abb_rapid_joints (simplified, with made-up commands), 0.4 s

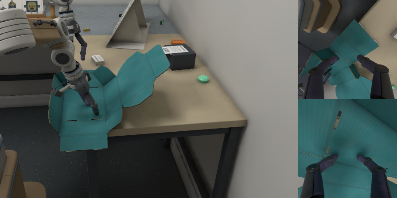R joints 113 4 -116 88 -56 2 62, 488 -58 19, 32 14 -94, -40 92 1, 50, tips 0 -33 146, 0 33 146. L joints 130 34 -124 106 -50 22 29, 440 193 89, 14 -28 -95, 74 67 -9, 50, tips 0 34 146, 0 -33 147. Torso joints 375. Base. Camera 479 -1021 636, 18 84 -52, 98 -18 5
T_ROB_R: MoveAbsJ [112.7,4.3,-115.6,88.0,-56.1,1.9,61.8], v10, fine, tool0;
T_ROB_R: g_MoveTo 49.6;
T_ROB_R: Set_thumb [0.0,-33.0,145.8];
T_ROB_R: Set_index [0.0,33.2,146.4];
T_ROB_L: MoveAbsJ [129.5,33.5,-124.2,105.6,-50.0,22.2,28.6], v10, fine, tool0;
T_ROB_L: g_MoveTo 50.1;
T_ROB_L: Set_thumb [0.0,33.6,146.1];
T_ROB_L: Set_index [0.0,-33.1,146.6];
Set_torso [374.9];
Set_base [0.0,0.0,0.0];

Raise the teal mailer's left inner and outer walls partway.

T_ROB_R: MoveAbsJ [111.2,3.9,-116.7,87.1,-55.4,1.4,61.0], v20, fine, tool0;
T_ROB_R: g_MoveTo 61.6;
T_ROB_R: Set_thumb [0.0,-38.4,147.6];
T_ROB_R: Set_index [0.0,39.0,148.4];
T_ROB_L: MoveAbsJ [132.6,34.0,-124.3,119.4,-53.4,8.7,8.5], v150, fine, tool0;
T_ROB_L: g_MoveTo 50.4;
T_ROB_L: Set_thumb [0.0,34.0,145.9];
T_ROB_L: Set_index [0.0,-33.7,146.3];
Set_torso [373.6];
Set_base [0.1,-0.1,0.0];
